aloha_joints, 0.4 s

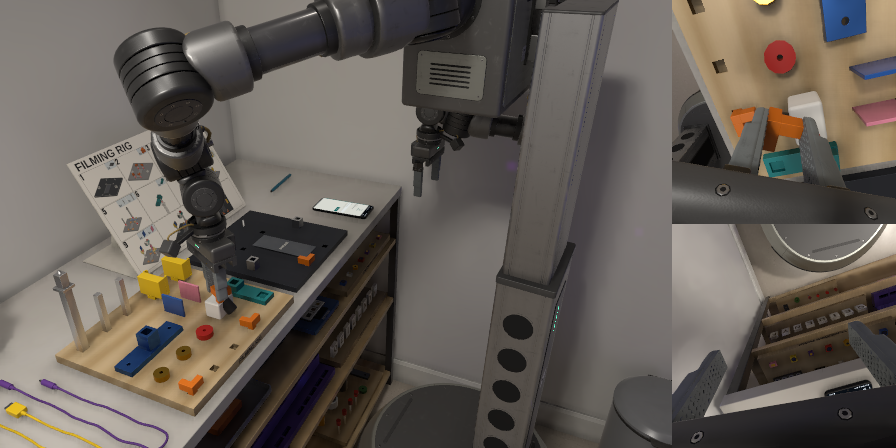R joints -27 6 -12 132 -1 -104 14, 227 -222 97, 0 0 -100, 0 100 0, 110. L joints 76 58 -122 103 -48 -16 20, 388 433 98, 0 0 -100, 94 -35 -1, 29. Torso joints 944. Base. Camera -258 1043 703, 46 -75 -48, -86 -51 -2
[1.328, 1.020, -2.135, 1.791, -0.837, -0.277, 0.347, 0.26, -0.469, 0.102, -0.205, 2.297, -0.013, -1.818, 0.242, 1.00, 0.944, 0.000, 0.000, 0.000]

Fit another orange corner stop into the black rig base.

[1.346, 0.765, -2.114, 1.696, -0.848, -0.201, 0.096, 0.00, -0.469, 0.101, -0.203, 2.300, -0.011, -1.820, 0.237, 1.00, 0.943, 0.000, 0.000, 0.000]
